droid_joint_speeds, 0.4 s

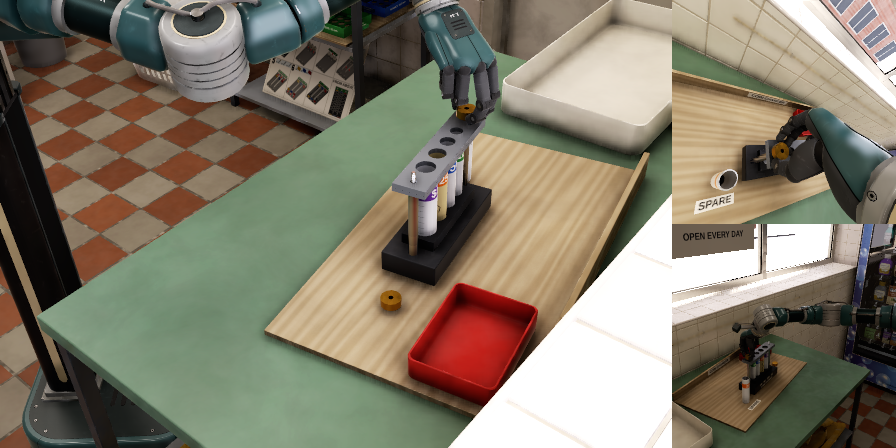R joints 80 31 -71 70 39 -102 90, 690 -242 179, 0 0 -100, 48 -88 0, 25, tips 14 26 124, 24 67 125, 6 67 125, -10 40 66, -21 39 59. Torso joints 696. Base. Camera 530 -1220 748, -3 79 -61, 100 -1 -5

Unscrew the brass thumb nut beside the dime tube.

[0.04, -0.09, -0.02, -0.16, 0.02, -0.13, 0.19, 0.93, 0.004, 0.027, -0.007, -0.002, -0.009, -0.002, 0.001, -0.012, -0.006, 0.000, 0.000, -0.008, -0.001, 0.000, -0.007, -0.006, 0.000, 0.000, 0.000]
